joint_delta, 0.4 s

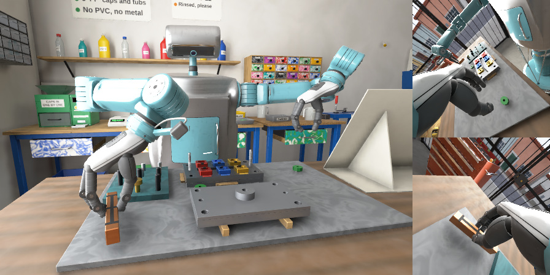R joints 102 16 -92 63 58 -109 119, 638 -219 937, 1 -3 -100, 22 -97 3, 14, tips 15 33 124, 23 62 126, 6 62 125. L joints 107 75 -78 105 126 -84 -51, 429 305 1035, 0 0 -100, -8 100 0, 41, tips 15 -18 124, 23 -74 126, 7 -74 125. Torso joints 232. Base. Camera 1033 -118 1136, -96 18 -19, 18 98 0

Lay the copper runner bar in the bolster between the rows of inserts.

R710519374748699561508486t503526489i498484494m499487494 L486500514501497499501500t499501500i500500500m500500500 T501 B500500500
